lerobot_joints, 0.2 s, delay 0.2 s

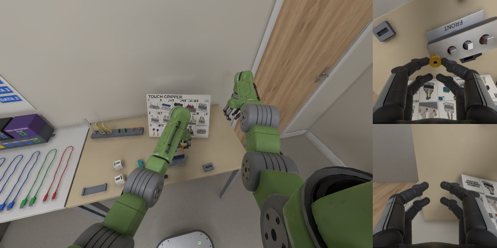R joints 21 58 28 4 145 109 34, 663 -422 200, 1 -1 -100, -1 100 -1, 22, tips 18 -19 146, 18 19 147, -18 19 146, -18 -19 146. L joints -31 24 42 35 39 -118 -40, 571 -90 133, 8 -3 -100, 35 94 0, 19, tips 18 18 147, 18 -17 147, -18 -11 145, -18 11 145. Torso joints 817. Base. Camera 114 -19 813, 66 -14 -74, -21 -98 0
{"right_j1.pos": 21.0, "right_j2.pos": 58.0, "right_j3.pos": 28.2, "right_j4.pos": 4.2, "right_j5.pos": 144.7, "right_j6.pos": 109.1, "right_j7.pos": 33.5, "right_grip.pos": 17, "right_thumb_x.pos": 18.4, "right_thumb_y.pos": -19.1, "right_thumb_z.pos": 146.5, "right_index_x.pos": 18.4, "right_index_y.pos": 18.8, "right_index_z.pos": 146.7, "right_middle_x.pos": -18.4, "right_middle_y.pos": 18.7, "right_middle_z.pos": 146.2, "right_ring_x.pos": -18.4, "right_ring_y.pos": -18.8, "right_ring_z.pos": 146.2, "left_j1.pos": -30.9, "left_j2.pos": 24.0, "left_j3.pos": 41.7, "left_j4.pos": 35.3, "left_j5.pos": 38.7, "left_j6.pos": -117.9, "left_j7.pos": -40.2, "left_grip.pos": 15, "left_thumb_x.pos": 18.3, "left_thumb_y.pos": 18.0, "left_thumb_z.pos": 147.1, "left_index_x.pos": 18.4, "left_index_y.pos": -17.4, "left_index_z.pos": 147.1, "left_middle_x.pos": -18.4, "left_middle_y.pos": -11.4, "left_middle_z.pos": 144.6, "left_ring_x.pos": -18.4, "left_ring_y.pos": 10.5, "left_ring_z.pos": 144.5, "t1.pos": 817.2, "forward.pos": 0.0, "left.pos": 0.0, "turn_left.pos": 0.0}

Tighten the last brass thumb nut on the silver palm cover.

{"right_j1.pos": 20.9, "right_j2.pos": 57.9, "right_j3.pos": 28.2, "right_j4.pos": 4.2, "right_j5.pos": 144.7, "right_j6.pos": 109.2, "right_j7.pos": 33.5, "right_grip.pos": 17, "right_thumb_x.pos": 18.4, "right_thumb_y.pos": -19.0, "right_thumb_z.pos": 146.5, "right_index_x.pos": 18.4, "right_index_y.pos": 19.3, "right_index_z.pos": 146.6, "right_middle_x.pos": -18.4, "right_middle_y.pos": 18.8, "right_middle_z.pos": 146.1, "right_ring_x.pos": -18.4, "right_ring_y.pos": -18.9, "right_ring_z.pos": 146.1, "left_j1.pos": -30.5, "left_j2.pos": 25.4, "left_j3.pos": 37.4, "left_j4.pos": 39.4, "left_j5.pos": 45.0, "left_j6.pos": -121.6, "left_j7.pos": -89.1, "left_grip.pos": 3, "left_thumb_x.pos": 18.3, "left_thumb_y.pos": 9.0, "left_thumb_z.pos": 143.1, "left_index_x.pos": 18.4, "left_index_y.pos": -6.4, "left_index_z.pos": 143.0, "left_middle_x.pos": -18.4, "left_middle_y.pos": -8.7, "left_middle_z.pos": 142.7, "left_ring_x.pos": -18.4, "left_ring_y.pos": 7.9, "left_ring_z.pos": 142.9, "t1.pos": 817.1, "forward.pos": -0.1, "left.pos": 0.0, "turn_left.pos": 0.0}
